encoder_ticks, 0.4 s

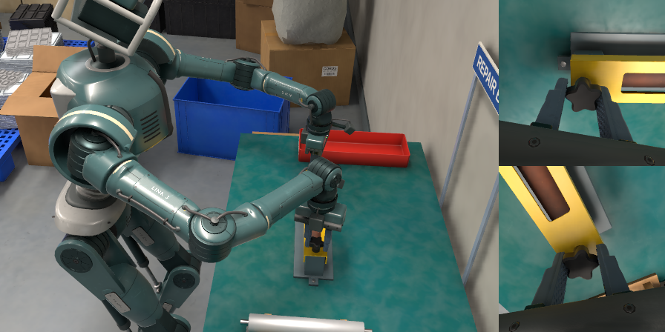R joints 72 30 -75 79 -106 93 -28, 537 -161 905, 0 0 -100, 96 -26 0, 34. L joints 68 28 -68 79 -111 97 33, 535 160 905, -1 0 -100, -22 -98 0, 33. Torso joints 410. Base. Camera 450 -1125 1827, -7 81 -59, 100 8 0
2871,2388,1191,2947,838,3102,1731,34,2821,2370,1275,2944,785,3150,2424,33,410,0,0,2048

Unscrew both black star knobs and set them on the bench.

2896,2394,1150,2948,869,3082,1158,0,2775,2350,1348,2947,724,3186,2984,1,411,0,0,2048
